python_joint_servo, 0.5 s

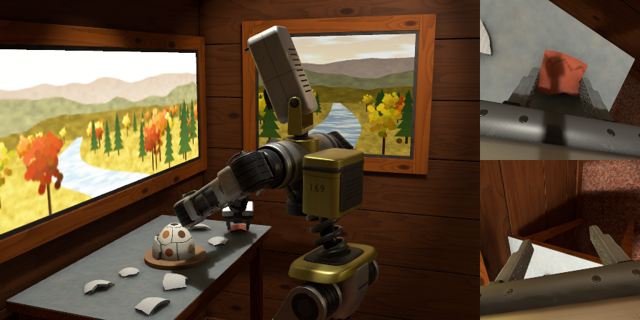R joints 38 68 -36 105 -121 67 -88, 521 -379 126, 57 1 -82, -73 -46 -51, 83. L joints 58 -3 -85 83 -143 61 37, 429 -194 24, 37 -47 -80, -79 -62 0, 58. Torso joints 354. Base. Camera -762 1296 631, 61 -77 -18, -79 -62 -1
right.servo_j([0.666, 1.184, -0.626, 1.827, -2.119, 1.176, -1.542])
right.gripper.move(0.083)
left.servo_j([1.017, -0.046, -1.483, 1.444, -2.496, 1.063, 0.640])
left.gripper.move(0.058)
torso.move(0.354)
base.move(0.000, 0.000, 0.000)

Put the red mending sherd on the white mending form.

left.servo_j([1.063, -0.027, -1.379, 1.529, -2.392, 1.182, 0.711])
left.gripper.move(0.048)
